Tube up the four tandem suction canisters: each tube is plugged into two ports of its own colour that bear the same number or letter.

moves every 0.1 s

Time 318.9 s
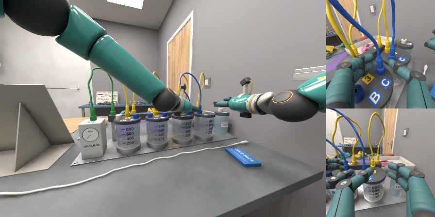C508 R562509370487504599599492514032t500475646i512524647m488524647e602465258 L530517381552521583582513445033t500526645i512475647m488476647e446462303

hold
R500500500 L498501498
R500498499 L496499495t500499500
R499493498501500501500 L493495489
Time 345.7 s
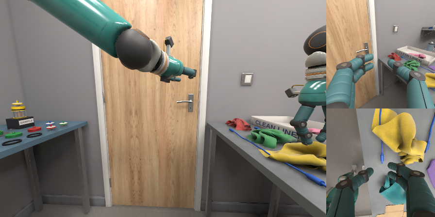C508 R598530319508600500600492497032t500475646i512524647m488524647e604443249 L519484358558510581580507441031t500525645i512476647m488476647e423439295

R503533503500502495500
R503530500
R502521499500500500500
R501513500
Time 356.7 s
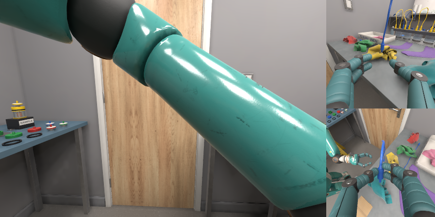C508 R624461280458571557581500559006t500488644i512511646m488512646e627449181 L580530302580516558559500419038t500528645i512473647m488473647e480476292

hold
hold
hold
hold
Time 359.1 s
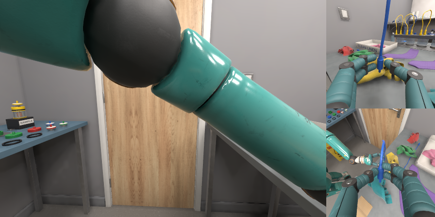C508 R624461280458571557581500559006t500488644i512511646m488512646e627449181 L602530317580504559559507420020t500518644i512481646m488482646e492487282

Lt500505502i500497501m500497501
L500501502501500500500t500496499i500504499m500503499
L500501503502500500500t500497500i500503500m500503500
L500501502t500496501i500504501m500504501
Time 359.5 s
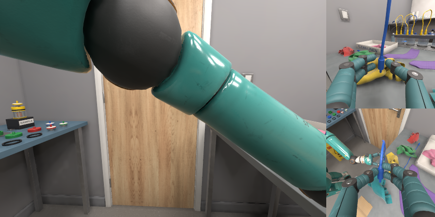C508 R624461280458571557581500559006t500488644i512511646m488512646e627449181 L602530318580503559559509420019t500519645i512482646m488482646e492487282

Lt500497501i500503501m500503501
Lt500496500i500505500m500504500
Lt500495500i500506500m500505500
Lt500495500i500505500m500505500
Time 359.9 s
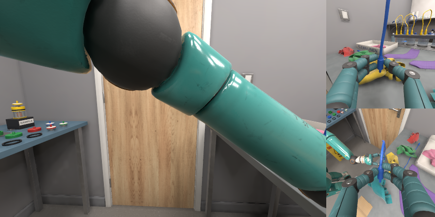C508 R624461280458571557581500559006t500488644i512511646m488512646e627449181 L602530318580503559559509420012t500515646i512486647m488486647e492487282

Lt500498499i500501499m500501499
Lt500488494i500509496m500509496
Lt500478488i500517492m500517492
Lt500472484i500522489m500522490
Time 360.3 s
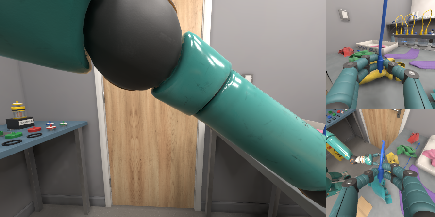C508 R624461280458571557581500559006t500488644i512511646m488512646e627449181 L602530318580503559559509420008t500512644i512488646m488487646e492487282

Lt500474485
Lt500474485
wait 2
B499500501
B495502503
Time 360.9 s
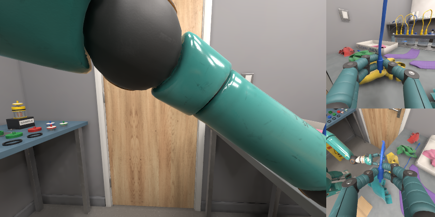C508 R624461280458571557581500559006t500488644i512511646m488512646e627449181 L602530318580503559559509420007t500512644i512488646m488487646e492487282

B490503506
B485505510
B480506514
B475508517
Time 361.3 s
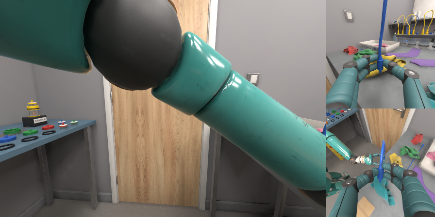C508 R624461280458571557581500559006t500488644i512511646m488512646e628449181 L602530318580503559559509420007t500512644i512488646m488487646e494487283

B471509520
B467511523
B462512526
B457513528
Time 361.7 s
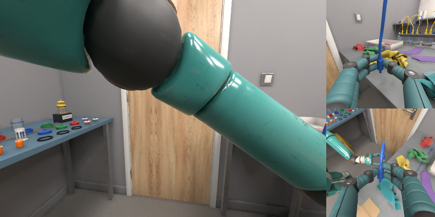C508 R624461280458571557581501559006t500488644i512511646m488512646e628449182 L602530318580503559559509420007t500512644i512488646m488487646e494487283

B453514531
B450515534
B446516537
B443517539
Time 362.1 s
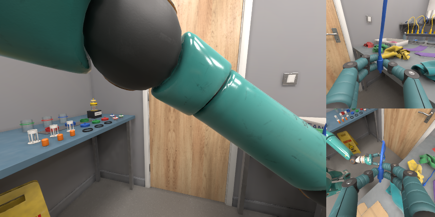C508 R624461280458571557581501559006t500488644i512511646m488512646e629449182 L602530318580503559559509420007t500512644i512488646m488487646e495487284

B440518541
B438518542
B435518543
B433519545
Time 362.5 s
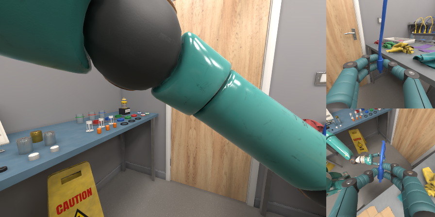C508 R624461280458571557581500559006t500488644i512511646m488512646e629449182 L602530318580503559559509420007t500512644i512488646m488487646e496487285

B432520546
B431520547
B431520547
B429520548
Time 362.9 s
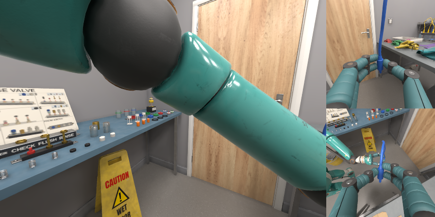C508 R624461280458571557581500559006t500488644i512511646m488512646e629449182 L602530318580503559559509420007t500512644i512488646m488487646e496487285

B429520548
B430520547
B431520547
B432520546
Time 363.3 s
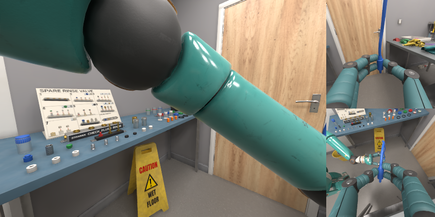C508 R624461280458571557581500559006t500488644i512511646m488512646e629449182 L602530318581503559559509420007t500512644i512488646m488487646e496487285

B433519545
R501500500 B434519545
B436519543
B439518541
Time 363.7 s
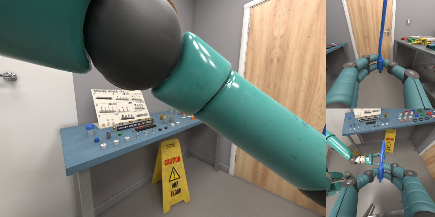C508 R624461280458571557581500559006t500488644i512511646m488512646e629449182 L602530318581503559559509420007t500512644i512488646m488487646e496487285

B442517540
B445516538
B448516535
B452515532
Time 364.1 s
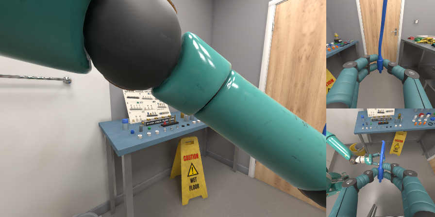C508 R624461280458571557581500559006t500488644i512511646m488512646e629449182 L602530318580503559559509420007t500512644i512488646m488487646e495487284

B456513530
B460512528
B464511524
B468510521
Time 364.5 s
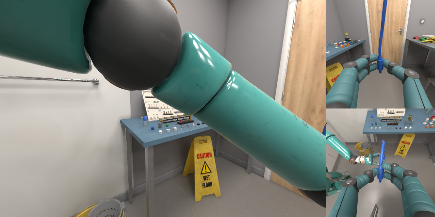C508 R624461280458571557581500559006t500488644i512511646m488512646e628449182 L602530318580503559559509420007t500512644i512488646m488487646e494487283

B473509518
B478507515
B483505512
B488504508
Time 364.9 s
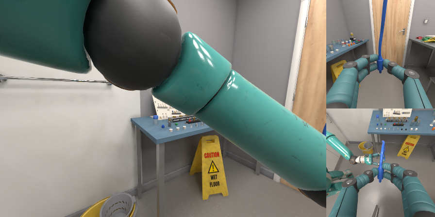C508 R624461280458571557581500559006t500488644i512511646m488512646e628449182 L602530318580503559559509420007t500512644i512488646m488487646e493487282

B493503505
hold
B496499503
B491497506
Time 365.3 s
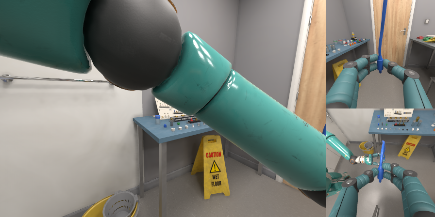C508 R624461281458571557581500559006t500488644i512511646m488512646e627448181 L602530318580503559559509420007t500512644i512488646m488487646e493487281

B484495510
B477494513
B471493517
B465491521
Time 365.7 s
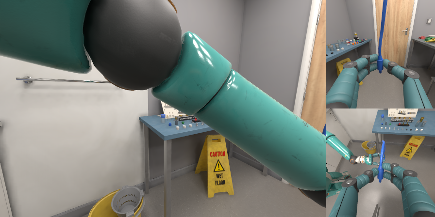C508 R624461280458571557581500559006t500488644i512511646m488512646e627449182 L602530318580503559559509420007t500512644i512488646m488487646e493487283

B460489525
B456488527
B451487530
B447486533
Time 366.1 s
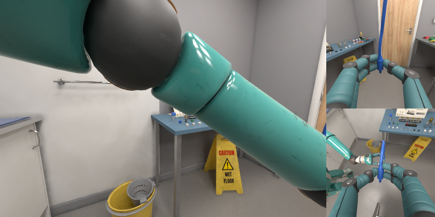C508 R624461280458571557581500559006t500488644i512511646m488512646e627449182 L602530318580503559559509420007t500512644i512488646m488487646e493487284

B443484535
B440483537
B437482539
B435481540
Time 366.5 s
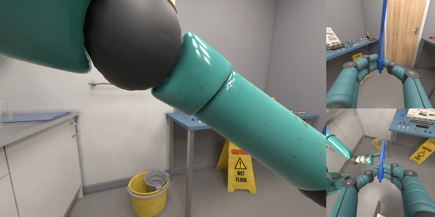C508 R624461280458571557581500559006t500488644i512511646m488512646e627449183 L602530318580503559559509420007t500512644i512488646m488487646e494487285

B433481542
B431480543
B431480543
B431480543
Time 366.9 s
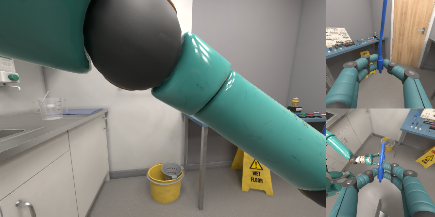C508 R624461280458571557581500559006t500488644i512511646m488512646e627449183 L602530318580503559559509420007t500512644i512488646m488487646e494487286

B431480543
B432481542
B433481541
B435482540
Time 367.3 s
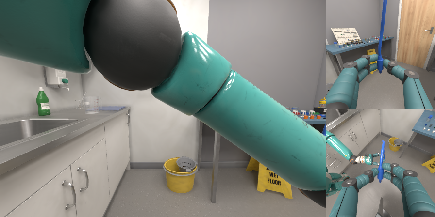C508 R624461280458571557581500559006t500488644i512511646m488512646e627449183 L602530318580503559559509420007t500512644i512488646m488487646e494487285

B438482538
B441483537
B445484535
B448486532
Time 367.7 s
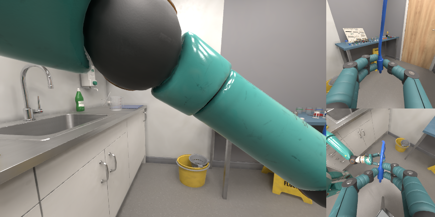C508 R624461280458571557581500559006t500488644i512511646m488512646e627449183 L602530318580503559559509420007t500512644i512488646m488487646e493487285

B453488529
B457489526
B463490523
B468491519
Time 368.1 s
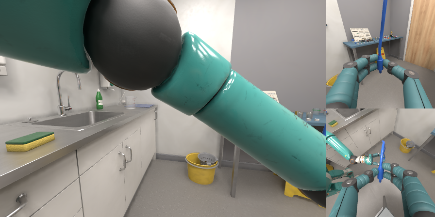C508 R624461280458571557581500559006t500488644i512511646m488512646e627449182 L602530318580503559559509420007t500512644i512488646m488487646e493487284

B474493516
B480495513
B486497509
B492498505
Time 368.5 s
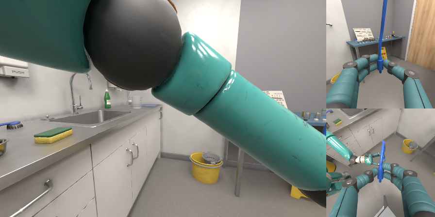C508 R624461280458571557581500559006t500488644i512511646m488512646e627449182 L602530318580503559559509420007t500512644i512488646m488487646e493487282

B496499502
B496500501
B491501502
B484501505
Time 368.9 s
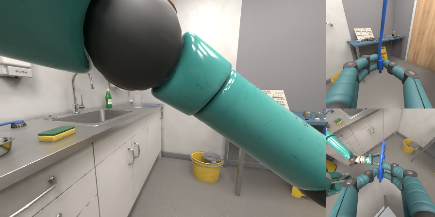C508 R624461281458571557581501559006t500488644i512511646m488512646e627448181 L602530318580504559559509420007t500512644i512488646m488487646e493487282

B477501507
B472501508
B467501510
B462502512
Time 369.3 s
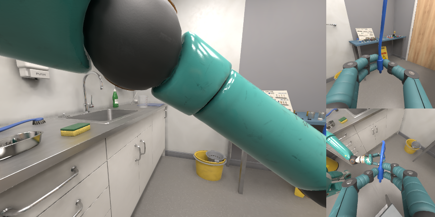C508 R624461280458571557581500559006t500488644i512511646m488512646e628449182 L602530318580503559559509420007t500512644i512488646m488487646e493487283

B457502513
B452502514
B448502516
B444502517
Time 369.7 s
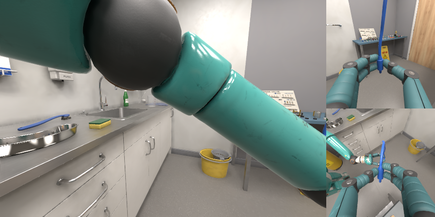C508 R624461280458571557581500559006t500488644i512511646m488512646e628449183 L602530318580503559559509420007t500512644i512488646m488487646e494487284

B440502518
B437502519
B435502520
B432502521
